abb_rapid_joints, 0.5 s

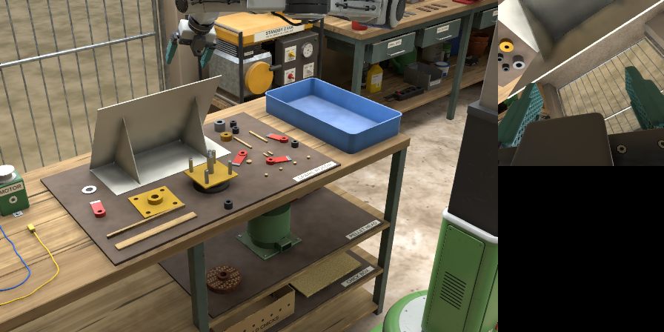R joints -109 105 98 102 -103 -50 -150, 682 397 374, 48 8 -87, 28 93 24, 94. Torso joints 580. Base. Camera -629 1198 903, 68 -53 -50, -62 -78 -1
MoveAbsJ [-108.7,105.1,98.2,101.6,-103.3,-50.0,-150.4], vmax, fine, tool0;
g_MoveTo 94.0;
Set_torso [580.3];
Set_base [0.0,0.0,0.0];

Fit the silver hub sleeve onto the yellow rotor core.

MoveAbsJ [-109.9,100.5,107.1,115.7,-83.2,-43.8,-132.5], vmax, fine, tool0;
g_MoveTo 86.0;
